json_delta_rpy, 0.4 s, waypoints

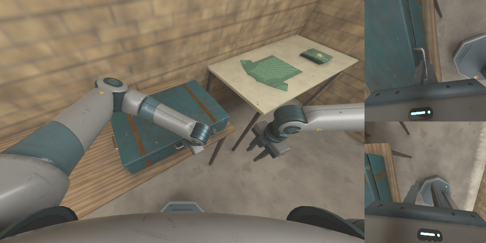R 376 -322 218, 0 0 -100, -94 -34 0, 40. L 469 -25 129, 31 16 -94, -82 -45 -35, 10. Base. Head 0 54. Camera 129 -3 809, 59 0 -81, 0 -100 0

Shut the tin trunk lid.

{"right": {"position": {"x": 0.1, "y": 0.2, "z": 0.0}}, "left": {"position": {"x": -0.3, "y": -0.1, "z": -11.0}, "rotation": {"roll": 0.1, "pitch": 0.1, "yaw": -0.1}, "grip": 0.06}, "base": {"forward": 0.0, "left": -0.2, "turn_left": 0.0}}
